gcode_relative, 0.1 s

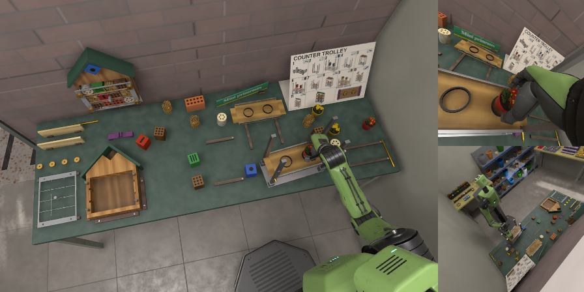R 495 -286 210, 0 0 -100, 87 -49 0, 66, tips 13 7 124, 21 88 126, 4 88 126, -10 36 60. Base. Camera 247 267 1381, 35 -17 -92, -44 -90 -1

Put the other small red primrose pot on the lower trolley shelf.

G91 G1 X0.0 Y-0.5 Z10.7 A0.0 B-0.1 C-0.7 S66.1
